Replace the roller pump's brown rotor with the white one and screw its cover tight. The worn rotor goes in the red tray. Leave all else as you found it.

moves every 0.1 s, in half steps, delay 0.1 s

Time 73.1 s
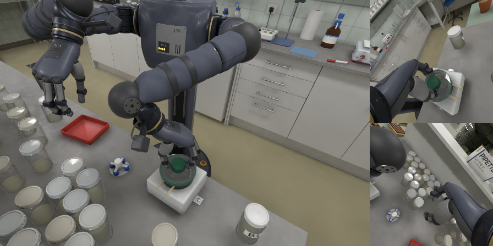C540 R438572347500600500472500404037t515521624i523573625m506573625r490540566l478539560e389550423 L500607334500600500402500481038t514480624i524427625m506426625r490457556l478458551e536541376

L500498500500554500500t501503500i500497500m500498500r500503504l501503504
L503498500500582500500t501499500i499500500r500501506l501501506
L502496501500598500500r500501503l500500504e559458507
L502496501502604501500m500501500r500500502l500500503
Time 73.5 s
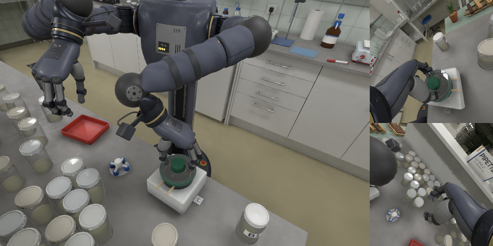C540 R438572347500600500472500404037t515521624i523573625m506573625r490540566l478539560e388550423 L500606334500600500401500516047t515485624i524423625m506422625r490460561l479461555e542538376

L500496503502606501500t500499500r500500502l500500502
L500500500500608500500e585480514
L500500500500608500500r500500502l500500502
L502500501500606500500r500500502e594498521
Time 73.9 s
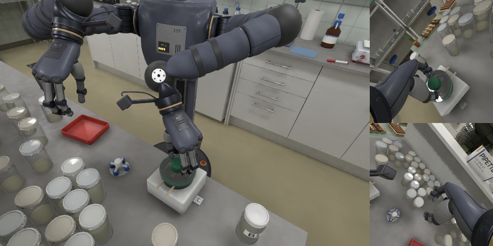C540 R438572347500600500472500404037t515521624i523573625m506573625r490540566l478539560e388550423 L500606334500600500450500587046t515483624i523423625m506423625r490460564l478461559e558531378

L502500501502606501500
L500500500502604501500e586514525
L500502500500598503500l501500500
L500502500500590503500
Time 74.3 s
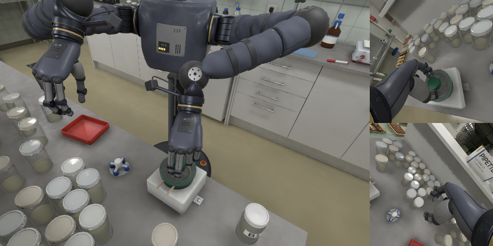C540 R438572347500600500472500404037t515521624i523573625m506573625r490540566l478539560e388550423 L500606335501600500526499597045t515483624i523423625m506423625r490460566l478461560e577532383

L501502498502578501500e540516515
L500500497500570500500
L500500497499568502500
L501500498499568502500e517556496
